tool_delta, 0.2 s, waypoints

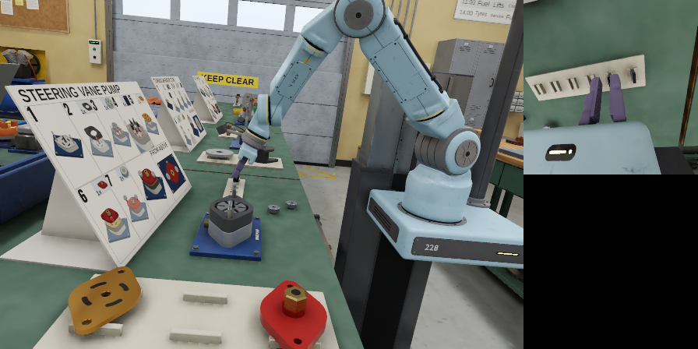R -45 268 934, -39 92 0, -1 0 100, 13. Camera 312, 3 28 96, 100 -9 0

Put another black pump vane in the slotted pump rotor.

R500500503500500500500
